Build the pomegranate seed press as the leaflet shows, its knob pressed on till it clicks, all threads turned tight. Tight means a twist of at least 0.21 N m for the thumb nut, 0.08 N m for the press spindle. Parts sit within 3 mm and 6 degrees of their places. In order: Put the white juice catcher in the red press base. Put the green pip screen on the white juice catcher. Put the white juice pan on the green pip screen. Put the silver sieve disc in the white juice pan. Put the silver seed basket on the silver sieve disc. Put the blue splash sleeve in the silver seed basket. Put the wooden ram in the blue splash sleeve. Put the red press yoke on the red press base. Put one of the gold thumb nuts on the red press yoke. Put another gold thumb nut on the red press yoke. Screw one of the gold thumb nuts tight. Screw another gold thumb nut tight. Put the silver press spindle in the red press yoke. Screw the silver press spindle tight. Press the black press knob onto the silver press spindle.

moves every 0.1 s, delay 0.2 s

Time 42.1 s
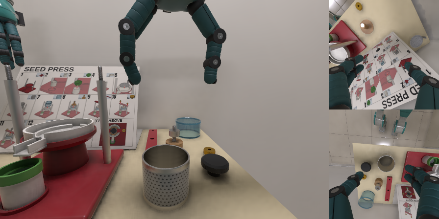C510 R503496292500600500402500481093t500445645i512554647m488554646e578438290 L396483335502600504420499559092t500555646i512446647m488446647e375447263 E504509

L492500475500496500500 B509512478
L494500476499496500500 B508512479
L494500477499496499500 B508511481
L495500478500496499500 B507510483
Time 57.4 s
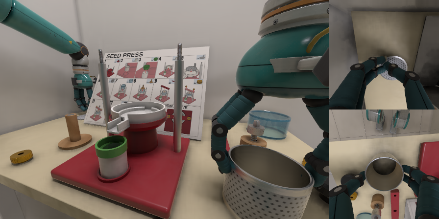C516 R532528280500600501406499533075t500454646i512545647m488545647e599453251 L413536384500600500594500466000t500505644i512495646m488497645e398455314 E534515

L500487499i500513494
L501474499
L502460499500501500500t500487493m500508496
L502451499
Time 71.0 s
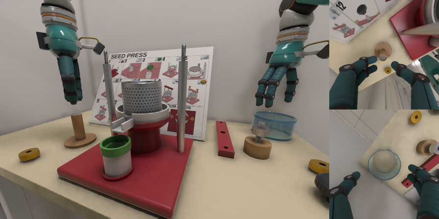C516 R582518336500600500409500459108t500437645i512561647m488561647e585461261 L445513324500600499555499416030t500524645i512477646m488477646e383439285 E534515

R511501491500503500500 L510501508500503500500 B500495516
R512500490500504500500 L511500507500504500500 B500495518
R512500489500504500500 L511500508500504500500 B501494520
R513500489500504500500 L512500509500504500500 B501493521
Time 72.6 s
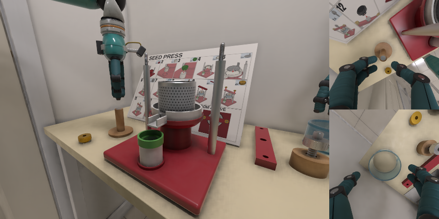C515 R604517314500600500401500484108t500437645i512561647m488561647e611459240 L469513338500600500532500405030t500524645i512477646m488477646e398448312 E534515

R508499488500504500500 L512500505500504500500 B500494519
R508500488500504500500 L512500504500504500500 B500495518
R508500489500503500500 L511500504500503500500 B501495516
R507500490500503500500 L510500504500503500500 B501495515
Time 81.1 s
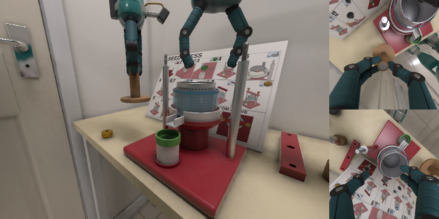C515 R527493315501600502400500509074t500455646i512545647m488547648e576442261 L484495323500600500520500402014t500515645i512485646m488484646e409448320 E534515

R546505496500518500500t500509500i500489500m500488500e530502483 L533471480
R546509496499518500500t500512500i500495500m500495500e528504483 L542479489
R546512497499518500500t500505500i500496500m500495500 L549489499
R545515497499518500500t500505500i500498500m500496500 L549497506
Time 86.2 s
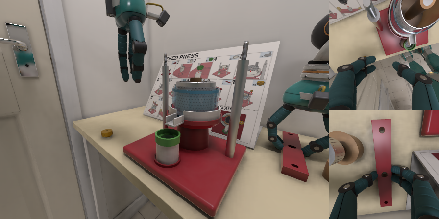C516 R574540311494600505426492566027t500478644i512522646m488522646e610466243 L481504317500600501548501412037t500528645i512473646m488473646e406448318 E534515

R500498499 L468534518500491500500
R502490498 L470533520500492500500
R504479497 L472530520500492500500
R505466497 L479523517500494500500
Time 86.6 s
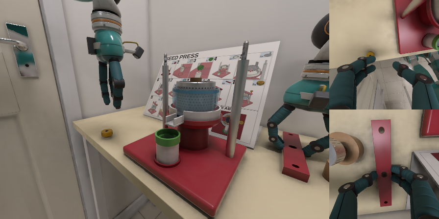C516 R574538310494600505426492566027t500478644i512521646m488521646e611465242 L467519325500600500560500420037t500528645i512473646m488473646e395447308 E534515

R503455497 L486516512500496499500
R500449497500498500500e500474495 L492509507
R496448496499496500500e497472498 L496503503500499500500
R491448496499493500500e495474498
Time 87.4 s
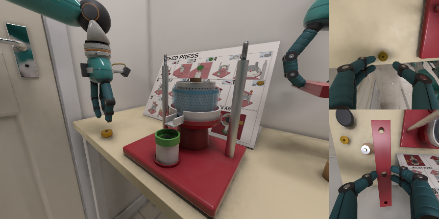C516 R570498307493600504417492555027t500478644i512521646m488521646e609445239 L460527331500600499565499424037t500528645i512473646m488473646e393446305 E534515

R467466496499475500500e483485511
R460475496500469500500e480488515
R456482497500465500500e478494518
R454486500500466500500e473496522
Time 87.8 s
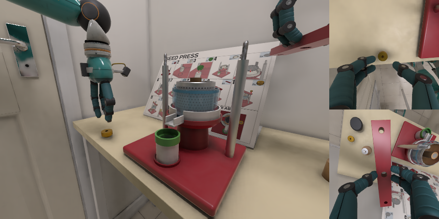C516 R556482305492600502402492521027t500478644i512521646m488521646e602438243 L460527331500600500565499424037t500528645i512473646m488473646e393446305 E534515

R454489504499468500500e468497524
R454493510500466501500e463497525
R454497515500464501500
R456500520500464500500
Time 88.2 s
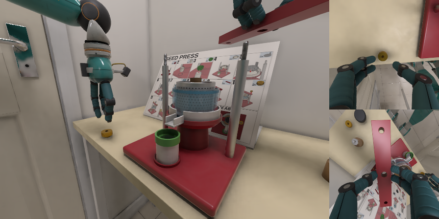C516 R538478305493600498403492476027t500478644i512521646m488521646e592437251 L460527331500600500565500424037t500528645i512473646m488473646e393446305 E534515

R459501522500466500500
R470506517501476500500
R483509510501487500500
R494508504
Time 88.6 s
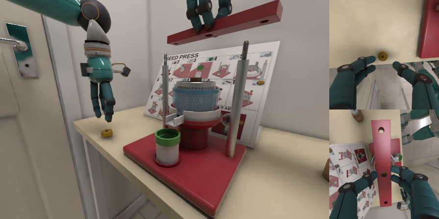C516 R519478314494600493428491431027t500478644i512521646m488521646e572439262 L460527331500600500565500424037t500528645i512473646m488473646e393446305 E534515

R499504501
hold
R500500500
hold
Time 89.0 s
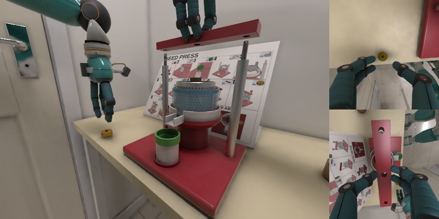C516 R517481315495600494433492426027t500478644i512521646m488521646e566441264 L460527331500600500565499424037t500528645i512473646m488473646e393446305 E534515

hold
hold
R500500500500499500500
R500501499
R500503498
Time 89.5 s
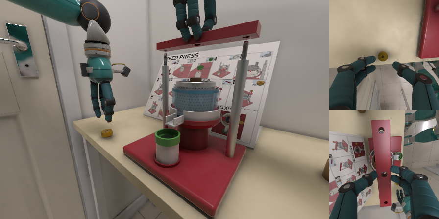C516 R517482316495600494433492426027t500478644i512521646m488521646e567441264 L460527331500600500565499424037t500528645i512473646m488473646e393446305 E534515

R500504499
R500505500
R500505500e500498500
R500505500
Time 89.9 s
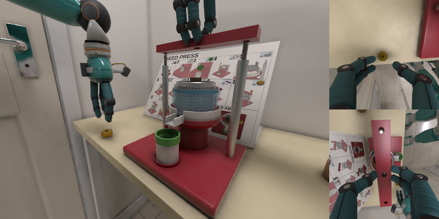C516 R517483315495600494434492425027t500478644i512521646m488521646e568442264 L460527331500600500565499424037t500528645i512473646m488473646e393446305 E534515

R500504500
R500505500
R500504500
R500504500
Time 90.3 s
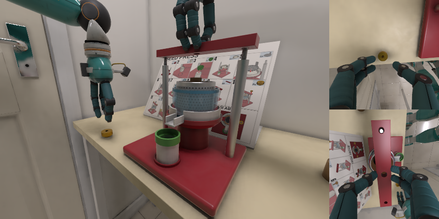C516 R517486315495600494434492425027t500478644i512521646m488521646e568442264 L460527331500600500565499424037t500528645i512473646m488473646e393446305 E534515

R500505500
R500505500
R500505500
R500505500
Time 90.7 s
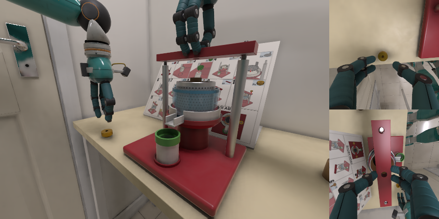C516 R517489315495600494434492426027t500478644i512521646m488521646e569444264 L460527331500600500565499424037t500528645i512473646m488473646e393446305 E534515

R500505499
R500503499
R500499500
hold
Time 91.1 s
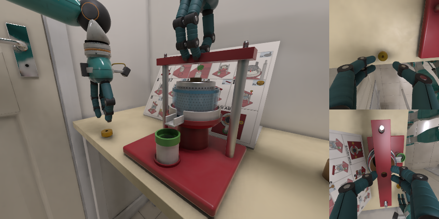C516 R517490315495600494434492425027t500478644i512521646m488521646e569445264 L460527331500600500565499424037t500528645i512473646m488473646e393446305 E534515

hold
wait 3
R500501500t500514495i500489496m500490497 L499516500
Rt500505499i500496499m500497499 L498531501t500496499i500503499m500503499
Rt500499500i500501500m500501500 L499529501t500499500i500502500m500502500
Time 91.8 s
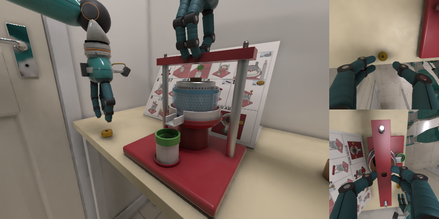C516 R517490315495600494434492425027t500478644i512521646m488521646e569445264 L460527331500600500565499424037t500528645i512473646m488473646e393446305 E534515

R500498500t500498500i500502500m500502500 L500519500501500500500t500495499i500504499m500504499
R501487499t500497500i500503500m500503500 L500510500t500499501i500502501m500502501
R504476497500502500500t500500499i500499500m500499500 L500504500t500491501i500510501m500509501
R517475488499511499500t500499500i500502500m500501500 L500501500t500495499i500505499m500504499
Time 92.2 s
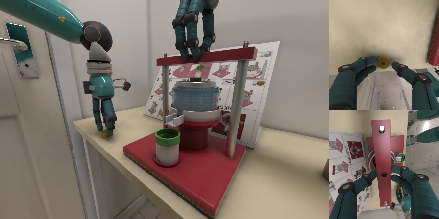C516 R517490315495600494434492426030t500476645i512523646m488523646e569445264 L459538332500600500565500424033t500525645i512475646m488475646e395449308 E534515

R532481479499521499500t500498500i500502500m500502500 Lt500483494i500514496m500513496
R540488474499525499500t500497501i500503500e545490477 Lt500475488i500519492m500519492
R543494472499526498500e545492474 Lm500519493
R542500471499527498500m500501501e544496472 L500500500t500477489i500520492m500519493
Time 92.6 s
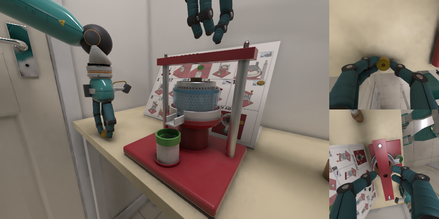C516 R524480310495600494422492437033t500474644i512525646m488525646e577440260 L459539332500600500565500424022t500520645i512481646m488480646e395449309 E534515

R541506472499527499500e542499470
R539516474499525499500e538504471
R536525476499522498500e534508472 L500498500500499500500
R533531478499520498500 L502488500500498500500
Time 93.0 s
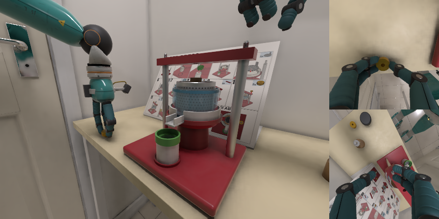C516 R543480298495600496404494474037t500472645i512527646m488527647e596438248 L459539332500600500565500424020t500518644i512481646m488481646e395449309 E534515

R532533479499520498500 L504477500500495500500
R531534479500520499500 L508472499500483500500
R531534479500520499500 L511472499500471501500
R532534479500519498500 L514473500500465501500
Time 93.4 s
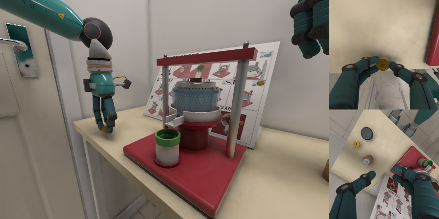C516 R558493288496600497400497506037t500472645i512527646m488527647e611443236 L460535332500600500568500427020t500518644i512481646m488481646e394448307 E534515

R531534479500519498500e519511469 L515473500500464500500
R531534479500520498500e517510468 L516473499500464500500
R531534479501519498500e515511468 L516473499500464500500
R530533480501518499500 L515472500500464501500
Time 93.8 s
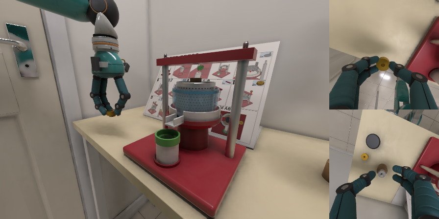C516 R572508279498600498407499536037t500472645i512527646m488527647e621449222 L466522331500600500595500468020t500518644i512481646m488481646e396448309 E534515

R527529482500517499500 L516472500501464501500
R520522486500513499500 L516474500501464500500
R512513491500508499500 L515473500500464500500
R506507496500504499500 L515473500500464500500e515497511
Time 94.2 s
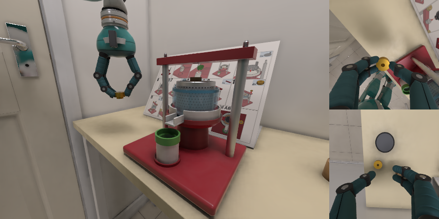C516 R585522270499600499420500560037t500472645i512527646m488527647e626454209 L473509331500600500598500522020t500518644i512481646m488481646e400449313 E534515

L516473500500464500500
R501501500 L516472500500464500500
L515473499500464501500
L515474499501464501500
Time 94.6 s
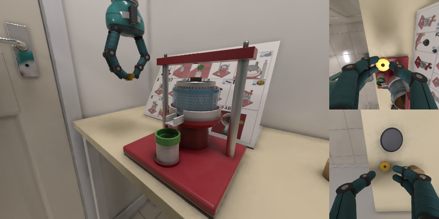C516 R589526268500600499425501567037t500472645i512527646m488527647e628455206 L480497331500600500572500570020t500518644i512481646m488481646e406448318 E534515

L515475500501464500500
L516476500500464500500
L516478499500464500500
L517483499501464500500
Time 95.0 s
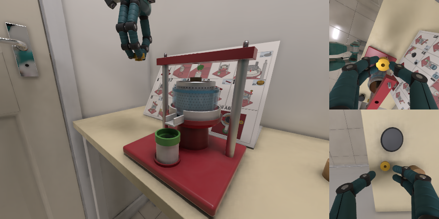C516 R589527268500600499425501566037t500472645i512527646m488527647e628455206 L486485330500600500525500597020t500518644i512481646m488481646e414447323 E534515

L517489499501464500500e517492505
L516494500500464500500
L514497499500465500500
L513501499500465500500
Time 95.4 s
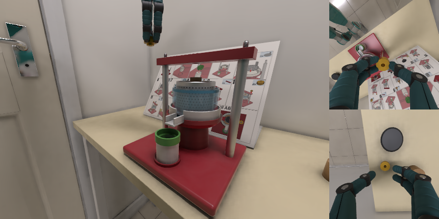C516 R589526268500600499425501566037t500472645i512527646m488527647e628455206 L494478330500600500471500596020t500518644i512481646m488481646e423444326 E534515

L512503500501467500500
L510506500501476500500
L507508499500486499500
L503507499
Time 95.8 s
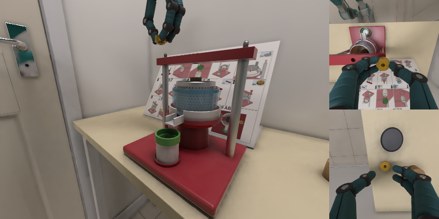C516 R589526268500600499425501566037t500472645i512527646m488527647e628455206 L500478329500600500427500568020t500518644i512481646m488481646e428443328 E534515

L501504500500499500500
hold
hold
L500500500
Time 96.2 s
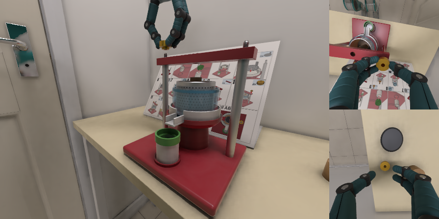C516 R589526268500600499425501566037t500472645i512527646m488527647e628455206 L502481329500600500419500558020t500518644i512481646m488481646e430444329 E534515

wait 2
R500516500m500499499 L499502500499495498500
R500532501501501500500t500503500i500498500m500496499 L499504500498490497500
R500530501t500501500m500499500 L499505500499489498500
R501520500t500504499i500496499m500496499 L499505500500490499500
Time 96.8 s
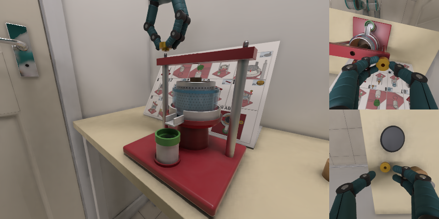C516 R589531268500600499425501566037t500472645i512527646m488526646e628457206 L501481329502600499416502554020t500518644i512481646m488481646e429444328 E534515

R500511500t500502500i500498500m500498500 L500506500500491500500
Rt500510501i500490501m500490501 L500506500500497500500
R500501500t500506499i500496500m500496500 L500503500500517500500
Rt500516494i500487496m500487496 L501500500499538500500e501501501
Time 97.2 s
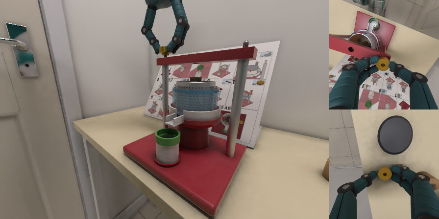C516 R589539268500600500426500567027t500478645i512522646m488521646e628462207 L501484329503600499409503542020t500518644i512481646m488481646e427445328 E534515

Rt500524488i500482492m500481491 L501500501499551500500
Ri500482493m500480492 L501500501499557500500
Rt500523489i500481493m500480492 L501500500500559500500
L502500500500559500500
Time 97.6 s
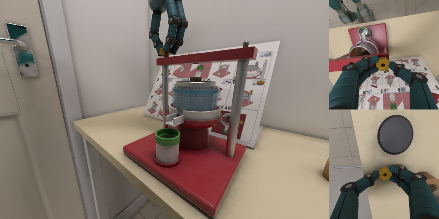C516 R589539268500600500426500567020t500482644i512518646m488518646e628462207 L502484330502600496458504591020t500518644i512481646m488481646e428446329 E534515

L502500500499558500500e507503503
R500498500500499500500 L501500500499558500500
R498487502500497501500 L501500499500559500500
R494475505500493500500e498486503 L501500499500559500500e503497500
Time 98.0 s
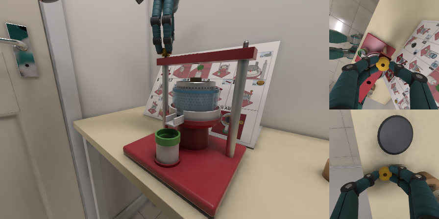C516 R589539268500600500426500567019t500482644i512518646m488518646e628462207 L502484330499600496534504594020t500518644i512481646m488481646e431448330 E534515

R485469509500481500500e495484512 L501500499499559500500
R478468512500468500500e493487519 L501500499499558500500e501495499
R475468516500463500500e491487523 L500500499499558500500
R473468517499463500500 L500500498499559500500
